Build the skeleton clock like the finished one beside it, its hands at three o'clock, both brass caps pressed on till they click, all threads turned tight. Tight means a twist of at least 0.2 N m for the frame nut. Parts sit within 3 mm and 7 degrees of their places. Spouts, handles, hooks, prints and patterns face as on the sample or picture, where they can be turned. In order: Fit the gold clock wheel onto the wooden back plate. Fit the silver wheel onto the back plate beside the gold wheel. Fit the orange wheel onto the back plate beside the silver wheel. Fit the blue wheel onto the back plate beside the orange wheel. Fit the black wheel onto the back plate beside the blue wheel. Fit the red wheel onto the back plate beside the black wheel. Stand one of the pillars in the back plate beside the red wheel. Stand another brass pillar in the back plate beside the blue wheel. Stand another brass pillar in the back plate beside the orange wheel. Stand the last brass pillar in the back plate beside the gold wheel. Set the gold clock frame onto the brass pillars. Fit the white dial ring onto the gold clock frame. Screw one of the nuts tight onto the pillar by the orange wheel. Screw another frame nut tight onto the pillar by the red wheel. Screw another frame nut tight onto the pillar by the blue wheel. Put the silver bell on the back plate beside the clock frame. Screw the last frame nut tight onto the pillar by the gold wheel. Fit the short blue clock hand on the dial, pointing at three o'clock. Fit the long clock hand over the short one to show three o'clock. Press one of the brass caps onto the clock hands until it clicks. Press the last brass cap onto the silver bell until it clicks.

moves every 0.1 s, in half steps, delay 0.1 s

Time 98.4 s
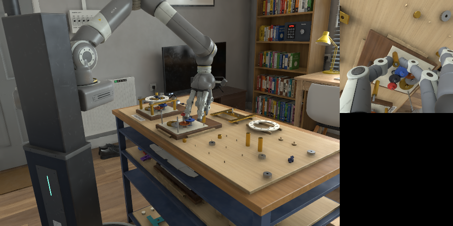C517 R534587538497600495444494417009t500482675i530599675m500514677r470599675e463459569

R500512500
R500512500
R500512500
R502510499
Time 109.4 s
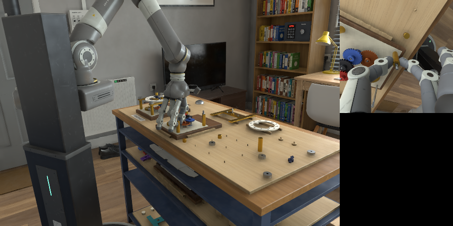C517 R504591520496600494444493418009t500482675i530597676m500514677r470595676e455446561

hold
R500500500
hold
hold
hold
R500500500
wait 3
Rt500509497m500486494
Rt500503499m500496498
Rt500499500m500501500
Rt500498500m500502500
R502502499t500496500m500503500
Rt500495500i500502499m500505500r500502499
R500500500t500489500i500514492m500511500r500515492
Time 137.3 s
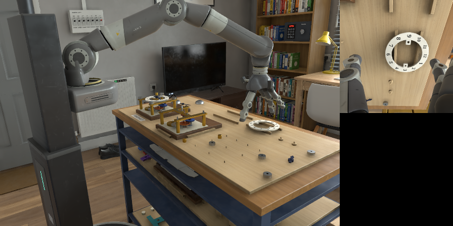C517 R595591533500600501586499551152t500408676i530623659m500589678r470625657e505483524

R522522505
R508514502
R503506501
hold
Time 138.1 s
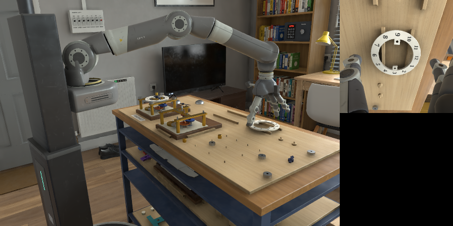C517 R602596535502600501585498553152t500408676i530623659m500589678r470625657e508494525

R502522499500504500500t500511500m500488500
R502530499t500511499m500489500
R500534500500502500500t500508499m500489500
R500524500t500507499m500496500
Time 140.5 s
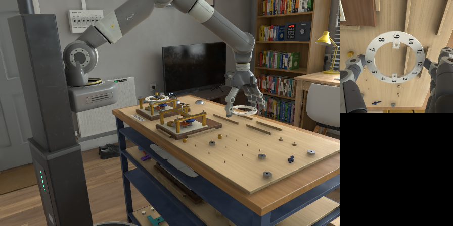C517 R571584538503600501586497551126t500422676i530603673m500571678r470599675e487455527

R375466514
R375466514
R375468514
R375470514
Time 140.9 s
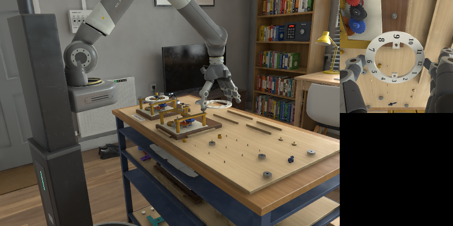C517 R547577541503600501586497551126t500421676i530603673m500571678r470599675e473441527

R381480512
R390496512
R409516512
R439534507
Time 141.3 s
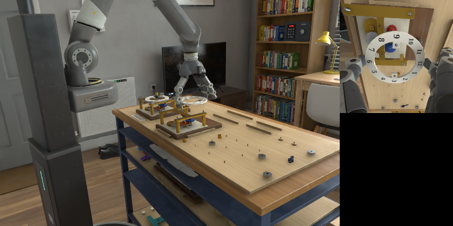C517 R518574544503600501586497551126t500421676i530603673m500571678r470599675e453430525

R467542504
R485536502
R496522500
R500510500
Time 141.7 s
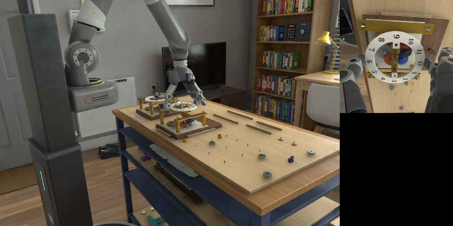C517 R511581545502600501586498551126t500421676i530603673m500571678r470599675e456431527

R500502500
hold
hold
R500502500
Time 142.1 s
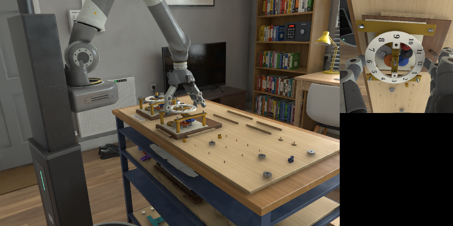C517 R511582545501600501586498551126t500421676i530603673m500571678r470599675e456431527

R502506499
R502510499502500499500
R500510500
R497510499
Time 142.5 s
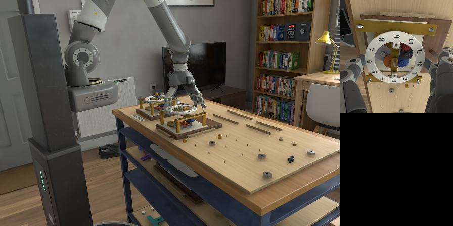C517 R511584545502600502586498551126t500421676i530603673m500571678r470599675e458432527

R498510501
R500508500
R502508499
R500508500
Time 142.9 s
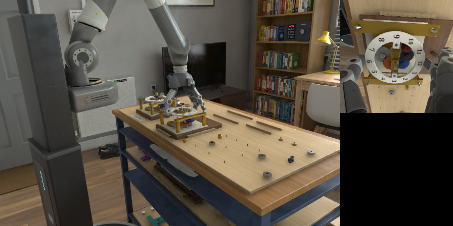C517 R511586545502600502586497551126t500422676i530603673m500571678r470599675e460433528

hold
hold
hold
Rt500516503i500504498m500476501r500501499
Rt500509504m500485503r500507496
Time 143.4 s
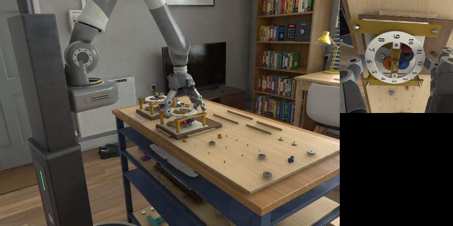C517 R511586545502600502586497551126t500422676i530603673m500571678r470599675e460433528

Rt500501503i500513491m500501503r500514492
Rt500491501i500517487m500513501r500520486
Rt500490500m500518499r500518487
Ri500509492m500516498r500511491
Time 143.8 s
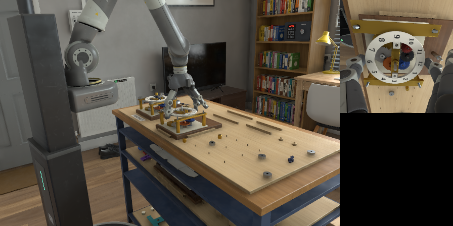C517 R511587545502600502586497551138t500417678i530616664m500578680r470614666e460433528

Rt500494499i500508493r500509493
Rt500496499i500505496
Ri500505496r500503497
R500494500t500505499i500502498m500493500
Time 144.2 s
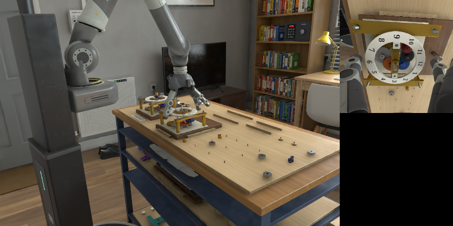C517 R511587545502600502586497551152t500409676i530623659m500591678r470623658e460433528

R500480500t500511500m500488500
R504468491t500511500m500489500
R515458472500504500500t500510499m500490499
R529462447498508501500t500508499i500503497m500489499
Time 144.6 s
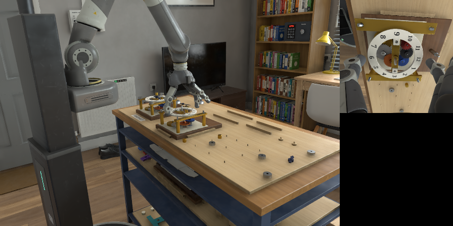C517 R511582543502600502586497551137t500419677i530622660m500579679r470624657e457432527

R545484421498514501500t500507499m500489499
R554508405499516503500t500506500m500488500
R557526399499516503500t500507500m500487500
R556532400498516501500t500507500m500487501
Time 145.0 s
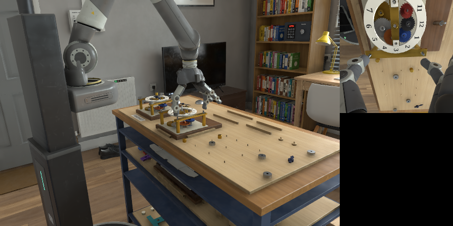C517 R521580526501600501591499542115t500427676i530621660m500565678r470624657e459432521

R553536404498516501500t500508500m500487500
R550540410499516498500t500508500m500488500
R543542422499514498500t500509500m500488495
R534544437500510500500t500509500m500488490
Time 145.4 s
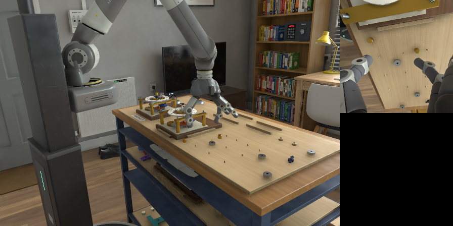C517 R533588505500600501595500530092t500435676i530621660m500550678r470624657e472439514

R522544456499506498500t500510500m500487483
R514540473499504498500t500510500m500489487
R507528489t500510500m500496493
R502518499t500511495m500497497
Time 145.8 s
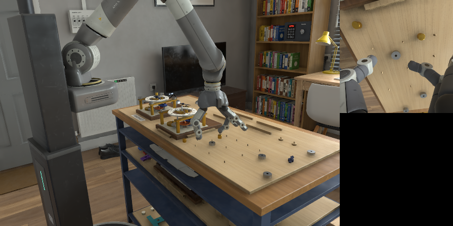C517 R537597496499600501597500526065t500445676i530621660m500534662r470624657e481447509

R501508502t500512490m500497499
R498502501t500512485
Rt500512486
Rt500508495i500503497m500497499
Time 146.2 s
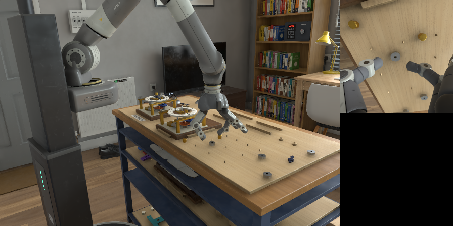C517 R538599496500600500597500526046t500462663i530621660m500531660r470624657e483448508

Rt500497502m500499500
Rt500498499
Rt500500496m500501500
Rt500504496i500504496
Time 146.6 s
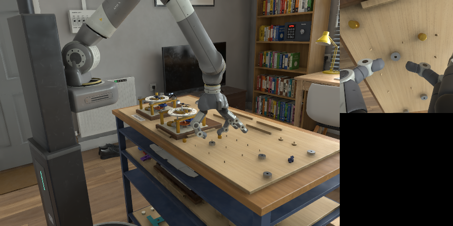C517 R538599496500600500597500526043t500464659i530620661m500530660r470624657e483448508

Rt500504498
Rt500500501m500498499
Rt500502500i500505496m500500501
Rm500500501
Rm500501500
R500506500t500506500m500495500
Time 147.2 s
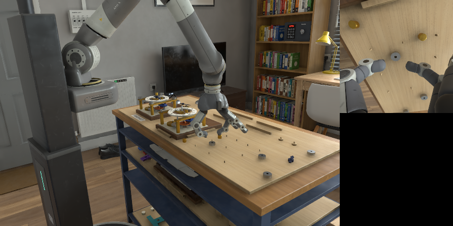C517 R538599496500600500597500526040t500466658i530622660m500530660r470624657e483448508

R500516500
R500526500498502501500m500495500
R500532500t500504500m500495500
R500530500m500495500
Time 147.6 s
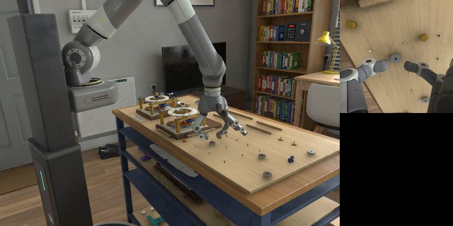C517 R538602496500600500597500525031t500471658i530623659m500526660r470624657e485450509

R500520500t500503499m500495500
R500510500t500503499m500495500
Rt500504500m500495500
Rt500504500m500495500
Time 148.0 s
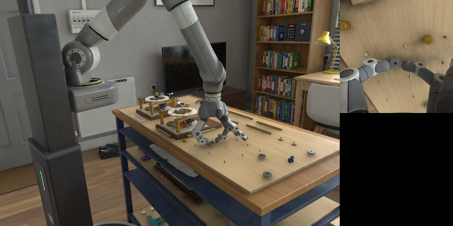C517 R538607496499600500597501525022t500475658i530623659m500520660r470624657e488453508

Rt500504500m500495500
Rt500501499i500501499m500497498
Rt500502498i500499501m500494497r500496504
Rt500504497i500498502m500493496r500493506
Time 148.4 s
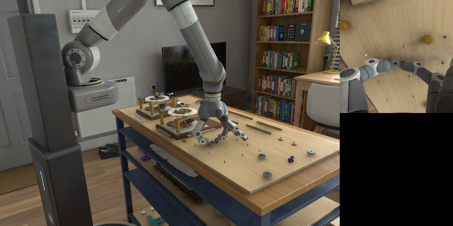C517 R538607496500600500597500525018t500476659i530623659m500518661r470624657e488453508

Rt500504498i500497502
Ri500497502m500494498r500497503
R498494501t500505498i500498502r500497502
R497480502i500494504m500493497r500496503
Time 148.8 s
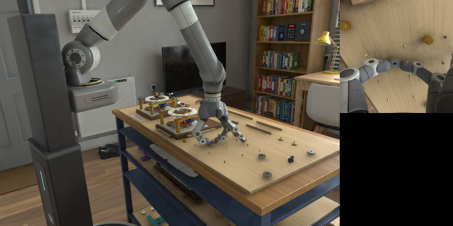C517 R538607496500600500597501525018t500476658i530619662m500517660r470618663e488453508

R488464507500502500500t500506497i500493505m500492496
R474450518500508500500i500494504m500490496r500494504
R457440533500512500500t500507497i500493504m500490495
R439434547500516500500i500493504m500489495r500494504
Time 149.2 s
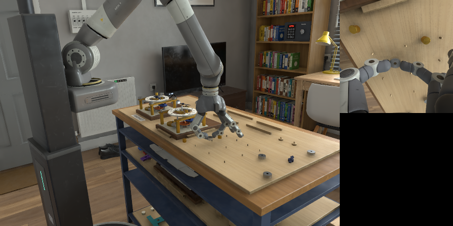C517 R535600498500600500597500523018t500476658i530613666m500517661r470614666e482448510

R428432554500518500500t500508496i500493504m500488494r500494504
R424436556498520501500i500495503r500493504
R428444554499520503500t500509495i500495503m500487493
R433454551499518503500i500495503m500486492r500495503
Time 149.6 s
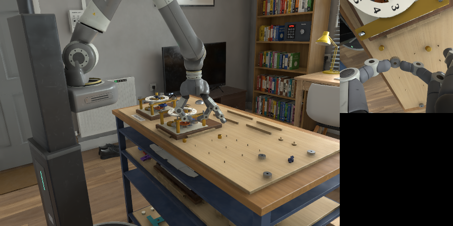C517 R520585509501600499600499509018t500476659i530606670m500517661r470607670e464434518

R442470543499516503500t500510495i500495503m500485492r500495503
R453490534501512502500i500495503r500494503
R468508524501508502500i500495503m500484491
R486516511i500496502r500496502
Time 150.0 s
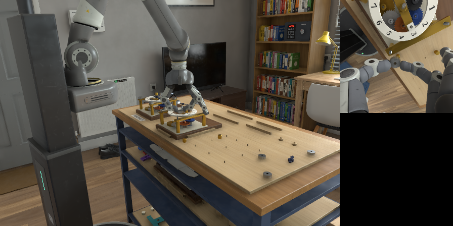C517 R507579519500600499600500497018t500476659i530600674m500517661r470600674e451428521

R495516503
R500508500501500502500i500497501r500497501
hold
hold
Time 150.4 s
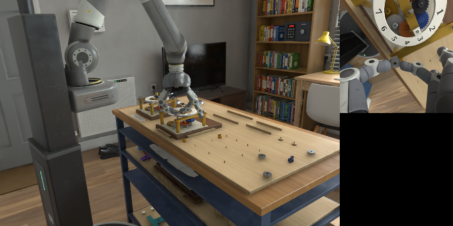C517 R505581520499600499600501495018t500476659i530595676m500517661r470596676e452429522

hold
R500502500499500498500
R500506500496500498500
R498508501494500499500
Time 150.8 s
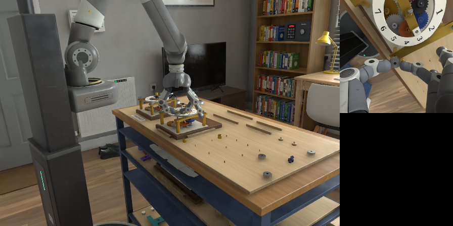C517 R505582520500600499600500495018t500476659i530595676m500517661r470595676e452429522

R498510501
R500510500
R502510499
R500508500
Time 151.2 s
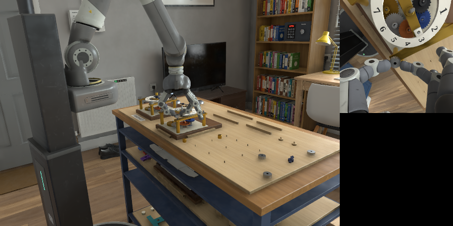C517 R505584520500600497600500495018t500476659i530595676m500517661r470595676e454430524

R500508500
R500508500
R500500500
hold
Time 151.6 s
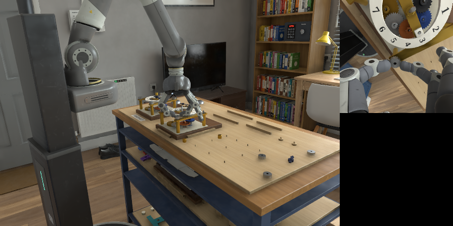C517 R505585520500600497600500495017t500476659i530595676m500517661r470595676e455430524

hold
hold
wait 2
R500500500503516498500t500513493i500501500m500482490r500501500
R497502499506536499500t500518490m500474484
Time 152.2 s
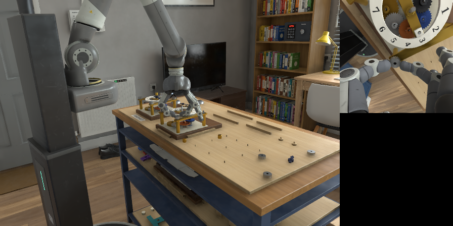C517 R505585520500600498600499491017t500476659i530595676m500517661r470595676e455430524

R497502499504566500500t500518489m500473483
R497502499501592502500t500519489m500472482r500499500
R498502501500602500500i500499500
R498502501500604500500
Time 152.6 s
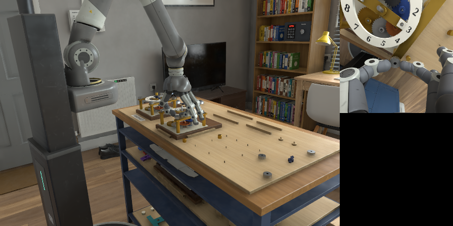C517 R505585520500600500575500434017t500476659i530595676m500517661r470595676e455431527

R498502501500606500500
R498502501500606500500
R498502501500604500500
R499502503498604501500
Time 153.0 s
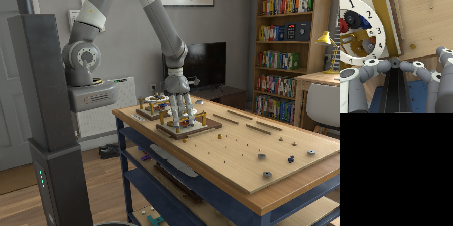C517 R504585520500600500515500401017t500477659i530595676m500517661r470595676e454431532

R499502503498606501500
R499502503499606498500
R501502502499604498500
R501502502500604500500
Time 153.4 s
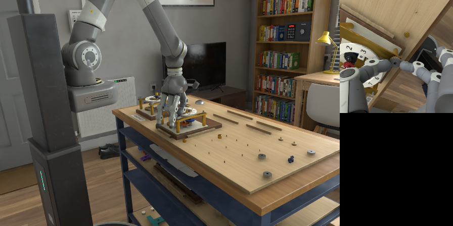C517 R504585520501600500439500420017t500477659i530595676m500517661r470595676e453434541

R501502502500606500500
R501502502500604500500
R501502502500604500500
R501502502500604500500
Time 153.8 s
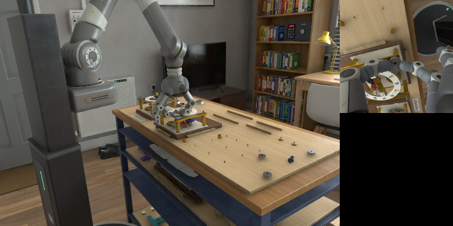C517 R503585520500600500401500488017t500477659i530595676m500517661r470595676e451438553

R503502501500602500500e497538560
R503502501500592500500
R502502499500556500500
R502502499
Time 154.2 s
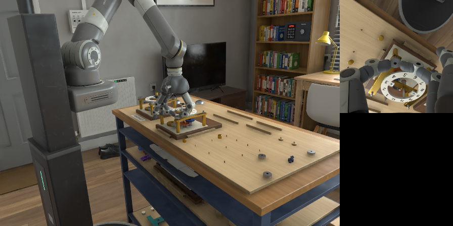C517 R504585521501600500417500555017t500477659i530595676m500517661r470595676e450446565

R502502499498502501500
hold
hold
R500500500500500500500
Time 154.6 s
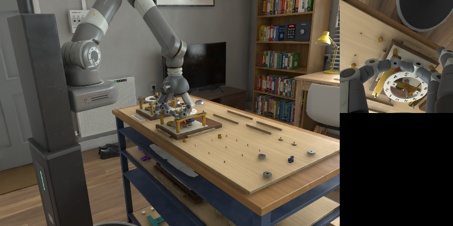C517 R504585521500600499419501558017t500477659i530595676m500517661r470595676e450447568

hold
hold
hold
R502502499500488500500t500516490m500475485
R501502497500470500500t500507496m500489495
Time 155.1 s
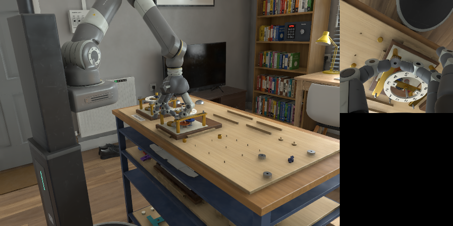C517 R504585521500600499418501558017t500477659i530595676m500517661r470595676e450447568

R501502497501434502500t500499500m500500501
R501504497501402502500t500498500m500502500
R501504497500386500500t500496500m500504500
R501502497500384500500t500495500m500505500
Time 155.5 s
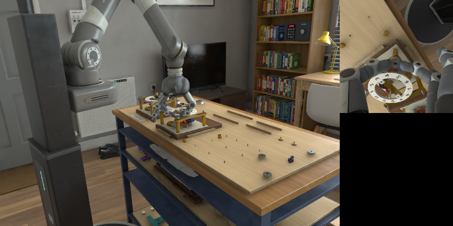C517 R504585520500600500400500505019t500476659i530595676m500518661r470595676e451442560

R501498497500384500500t500497500i500502499m500505500r500502499
R502498499500386500500t500499500i500510495r500510495
R502500499500386500500t500502499i500517491m500501499r500519489
R502500499500386500500i500517490r500518490
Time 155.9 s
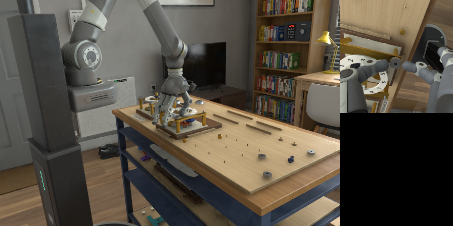C517 R504585520500600500434500425027t500473659i530600674m500523661r470600673e453436547

R502500499500386500500i500516489r500515491
R502500499500386500500i500513490r500511492
R500498500501386502500t500501500i500510493r500509493
R501498502501386502500i500506495r500507494
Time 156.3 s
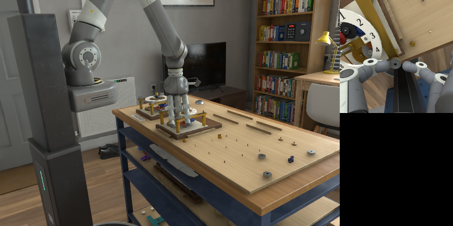C517 R504585520500600500527500404025t500474658i530621660m500523660r470620661e454432534

R503500501500386500500i500504497
R500500500500386500500
R501500502500388500500i500504496
R501500502500396500500i500502498
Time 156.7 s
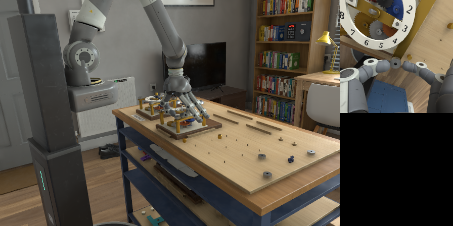C517 R505585520500600500591499459025t500475658i530624658m500523660r470624657e455430526

R500500500500436500500
R500500500501478502500i500503498
hold
R500500500i500502498
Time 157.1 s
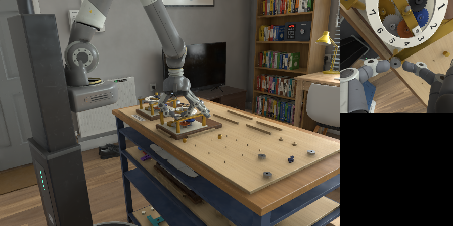C517 R505585520500600500599500488025t500475658i530624658m500523660r470624657e456430523

Rt500504500m500496500
R498500501500502500500t500505500m500495500
R500500500500506500500m500495500
R500500500500520500500t500499500m500495500
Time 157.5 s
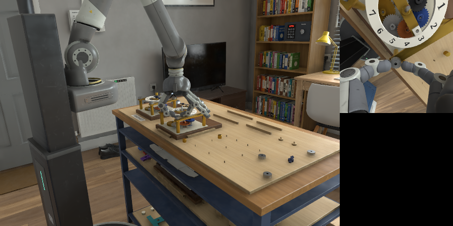C517 R504585520500600500599500486019t500477658i530625657m500519660r470624657e456430523

R502500499499536498500m500499500
R499502498500568500500t500506496i500496503m500490495r500497503
R497502499500598500500t500513493i500493506m500482489r500493506
R497502499500612500500t500512494i500493506m500484491
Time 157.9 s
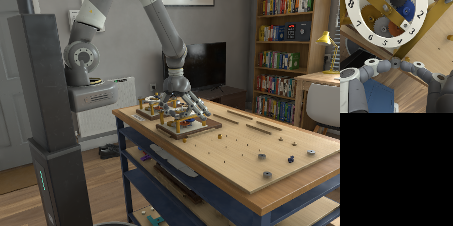C517 R505585520500600500580500440018t500477658i530622659m500518660r470622659e455431528

R497500499500614500500t500513494i500492506m500482490r500493506
R497500499500614500500t500513493i500492506m500481489r500492506
R497502499500614500500i500492506m500480489r500493505
R497502499500614500500t500514492i500492505m500480488r500496503
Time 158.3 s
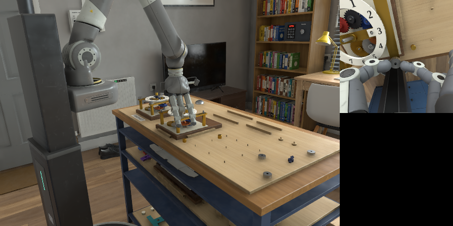C517 R504585520500600500504500400018t500477658i530613666m500518660r470613667e454432535

R497502499498614501500i500492505m500479488r500496503
R498502501498614501500t500515492i500494504m500478487r500495503e495514545
R498502501500614500500i500493504r500497502
R498502501500614500500t500515491m500477486r500498501
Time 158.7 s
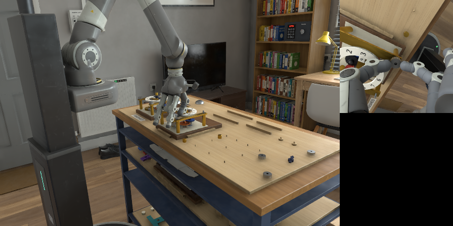C517 R504585520500600500433500425018t500477658i530606671m500518660r470608670e453434543

R498502501498614501500t500516491m500476486r500497502
R498502501498612501500i500496502m500475485
R499502503500612500500
R499502503500614500500t500517490i500496502m500474484r500497501
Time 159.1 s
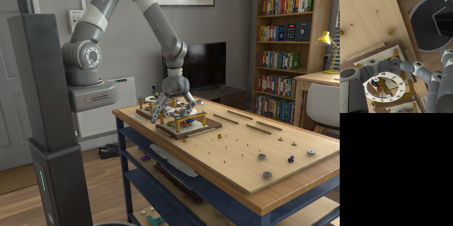C517 R504585520500600500400500503017t500477659i530600674m500518661r470606671e452440556

R501502502500606500500
R501502502500564500500t500518489i500497501m500473482r500497501
Rr500495503
R500502500500502500500i500498501r500494503
